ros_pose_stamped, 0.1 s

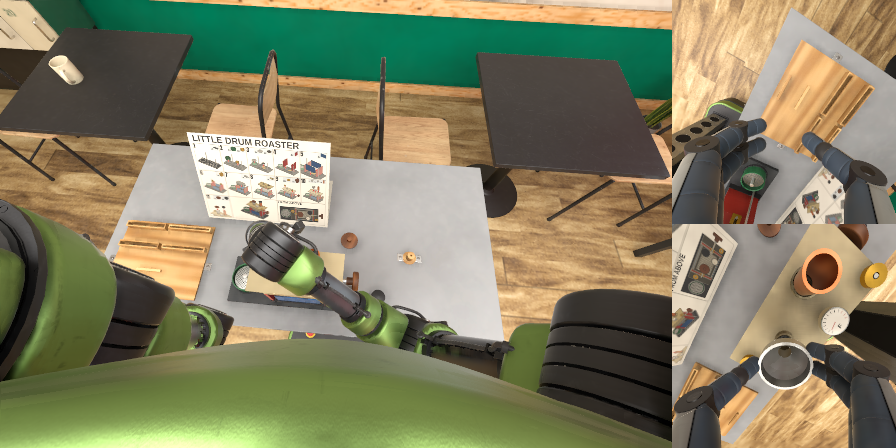R 271 169 240, -3 1 -100, -77 -64 2, 49, tips 0 -33 145, 12 32 146, -12 34 147. L 221 602 234, 0 0 -100, 91 41 0, 38, tips 0 28 145, 12 -27 146, -12 -27 146. Base. Camera 91 8 896, 40 4 -91, 10 -100 0
right_pose: {position: {x: 0.2712, y: 0.1691, z: 0.2403}, orientation: {x: 0.906, y: -0.422, z: -0.015, w: 0.002}}
right_gripper: {position: 0.0490}
right_thumb: {thumb_x: 0.0000, thumb_y: -0.0331, thumb_z: 0.1448}
right_index: {index_x: 0.0115, index_y: 0.0317, index_z: 0.1461}
right_middle: {middle_x: -0.0115, middle_y: 0.0342, middle_z: 0.1468}
left_pose: {position: {x: 0.2209, y: 0.6017, z: 0.2343}, orientation: {x: -0.543, y: -0.840, z: 0.001, w: 0.002}}
left_gripper: {position: 0.0380}
left_thumb: {thumb_x: 0.0000, thumb_y: 0.0283, thumb_z: 0.1451}
left_index: {index_x: 0.0115, index_y: -0.0271, index_z: 0.1464}
left_middle: {middle_x: -0.0115, middle_y: -0.0265, middle_z: 0.1464}
base: {forward: 0.0000, left: 0.0000, turn_left: 0.000}

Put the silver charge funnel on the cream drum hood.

right_pose: {position: {x: 0.2713, y: 0.1682, z: 0.2378}, orientation: {x: 0.906, y: -0.422, z: -0.018, w: 0.001}}
right_gripper: {position: 0.0340}
right_thumb: {thumb_x: 0.0000, thumb_y: -0.0164, thumb_z: 0.1413}
right_index: {index_x: 0.0115, index_y: 0.0196, index_z: 0.1436}
right_middle: {middle_x: -0.0115, middle_y: 0.0198, middle_z: 0.1440}
left_pose: {position: {x: 0.2208, y: 0.6017, z: 0.2343}, orientation: {x: -0.543, y: -0.840, z: 0.001, w: 0.002}}
left_gripper: {position: 0.0381}
left_thumb: {thumb_x: 0.0000, thumb_y: 0.0282, thumb_z: 0.1454}
left_index: {index_x: 0.0115, index_y: -0.0272, index_z: 0.1463}
left_middle: {middle_x: -0.0115, middle_y: -0.0266, middle_z: 0.1464}
base: {forward: 0.0001, left: 0.0001, turn_left: 0.000}
